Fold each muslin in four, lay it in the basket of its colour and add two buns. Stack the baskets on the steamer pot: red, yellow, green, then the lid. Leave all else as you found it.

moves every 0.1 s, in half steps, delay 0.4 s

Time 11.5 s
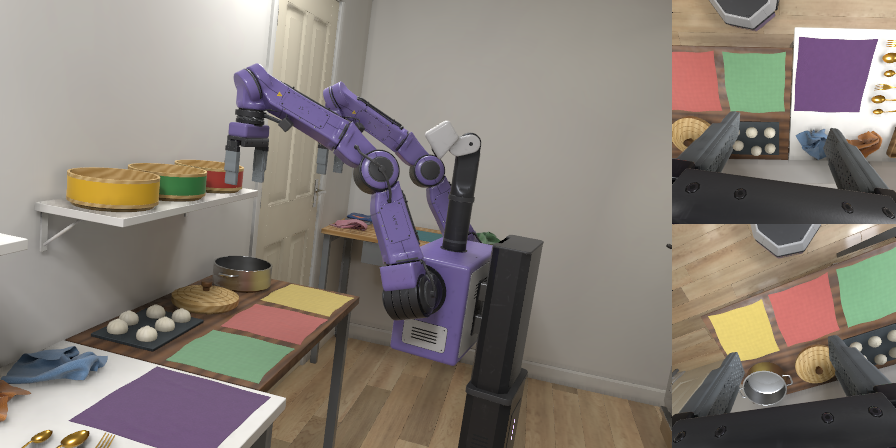C510 R499543716500600500454500411094e570533712 L452544608500600500454500411094e525529609

hold
R501508501500496500500 L503510503500504500500
R501522501500490500495 L504528507500508500495
R501540504500480500500 L506556513500516500500
R504558507500470500497 L509580519500524500497
R504572510500462500500 L509596522500530500500e542508565
R504578510500460500496 L510602523499532501496e539512562
R502578509500460500500 L510604523499532501500e538506539
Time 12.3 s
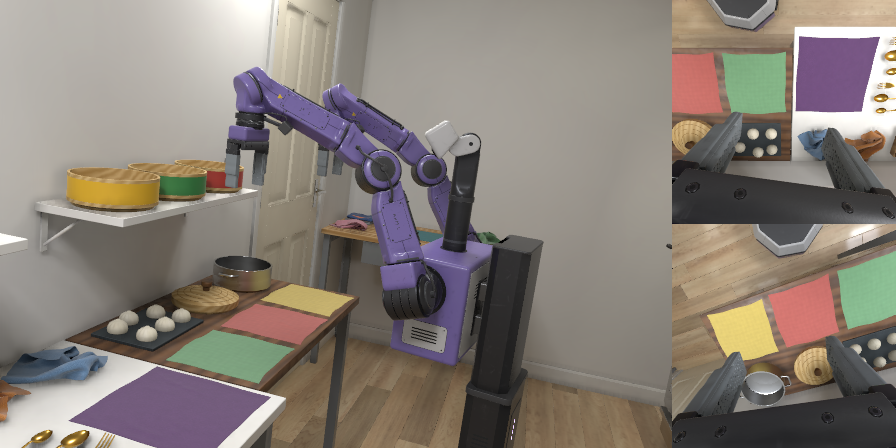C510 R499546716500600500457500409089e571533713 L452546609500600500452500412089e526529610

R501576507500460500497 L512606522500532500497e536500516
R503576506500460500500 L512604522500534500500e531492496
R503578506500460500496 L513604523500534500496e526490490
R504578507500460500500 L513602529500534500500e522488483
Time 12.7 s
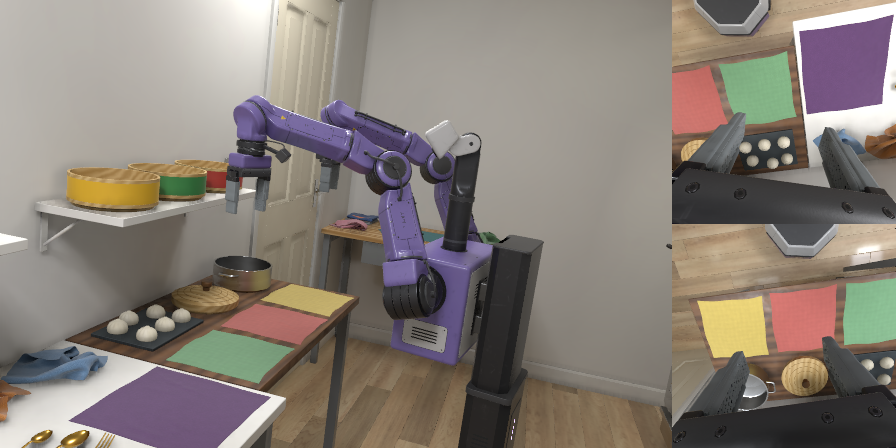C510 R499558718500600500478500402082e578530718 L454563613500600500438500422082e533530620

R504580510500460500497 L517598533500532500497e517490482
R505578509500458500500 L519594539500532500500e512492484
R504580507500460500497 L523590541501534501497e511494485
R504576507500460500500 L526586547500534500500e509496495
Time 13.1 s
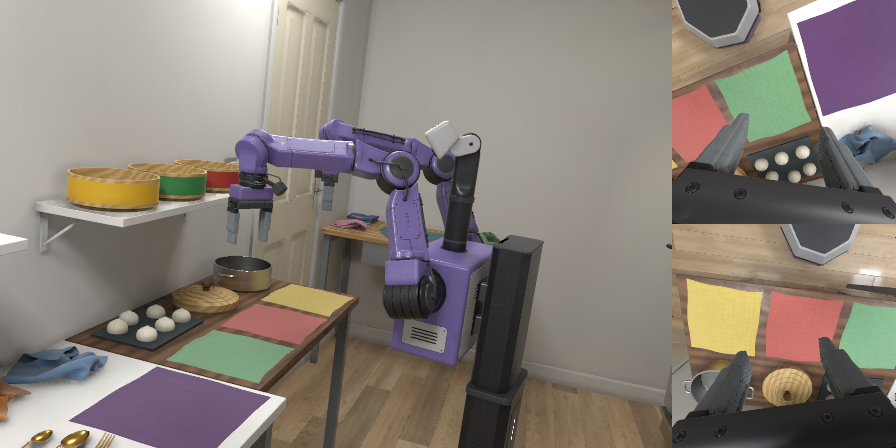C510 R500572719500600500502500400075e582531725 L456582617500600500423500436075e539529622

R504578507500460500497 L528580550500534500497e506498500
R505576509500458500500 L531576555500532500500e504500504
R507576507499458501497 L534572558500532500497e503500503
R507574507499460501500 L536566561500532500500e501500501
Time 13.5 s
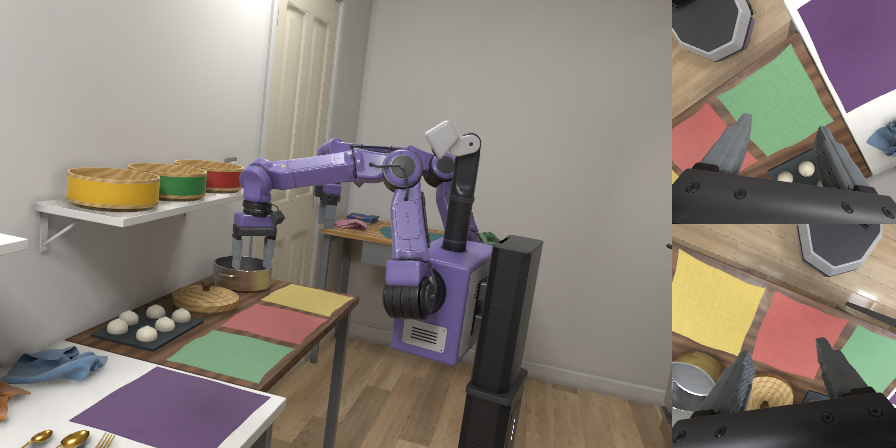C510 R500586721500600500527500404069e583533733 L459599624500600500412500453069e541528619

R507574507500460500497 L540562566500532500497e496498493
R507574507500460500500 L542558570501532501500e488496484
R507574507500460500497 L546554575503532500497e481496476
R508574506500460500500 L547548579501534499500e472496474
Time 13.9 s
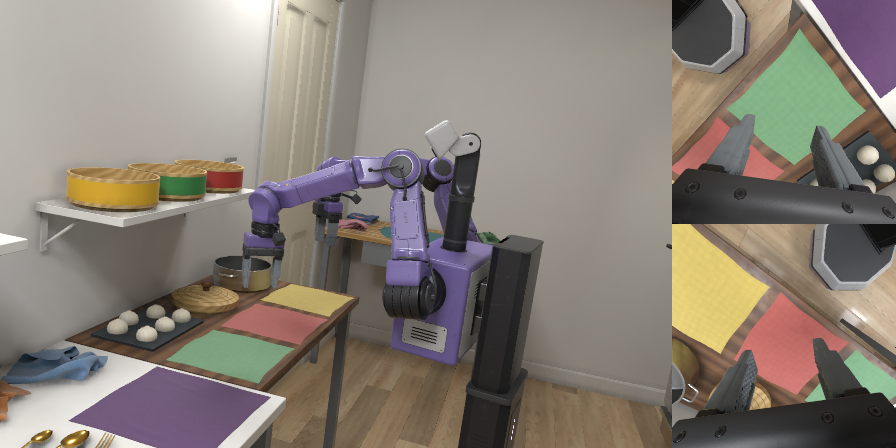C510 R501601722500600500553500415063e583538742 L465614635500600499403500474063e542528619

R508574506500458500497 L549546582501534499497e468500483
R508572506500458500500 L549544585500534500500e468504494
R508572506500460500500 L551544583500532500500e466510504
R508572506500460500500 L551544583500532500500e467514514
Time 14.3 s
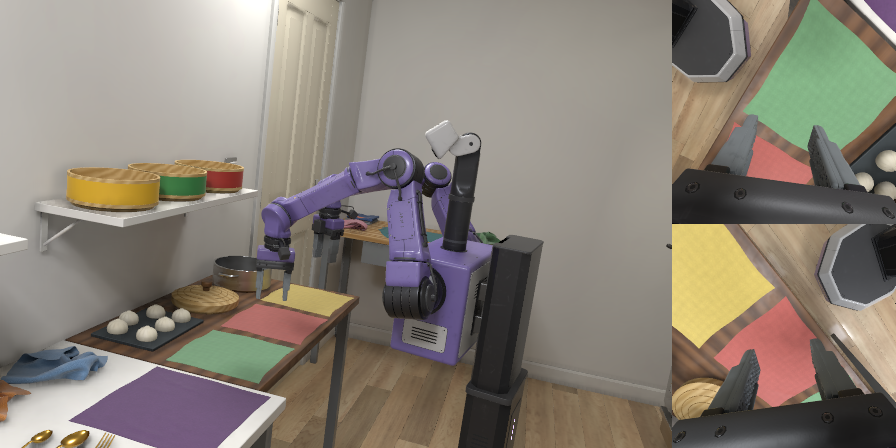C510 R502613723500600500570500429057e582542747 L472622646500600500400500491057e540527617

R508574506500460500496 L551544583501532499496e464516516
R505566506500464500500 L546540575503528500500e470518524
R504554504500470500500 L536532561503524500500e475516520
R503532503500480500500 L523520538500516500500e482512513
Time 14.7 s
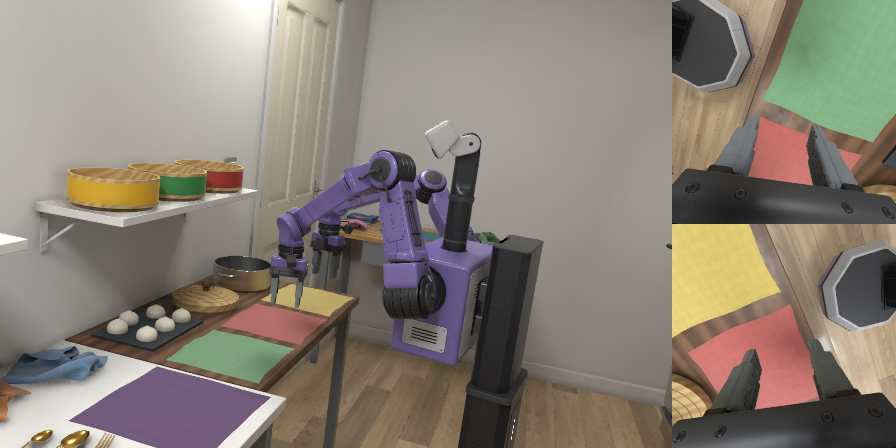C510 R504627725500600500587500451054e579550754 L482631662500600499401500514054e533529617

R503516500 L512510519
hold
hold
hold
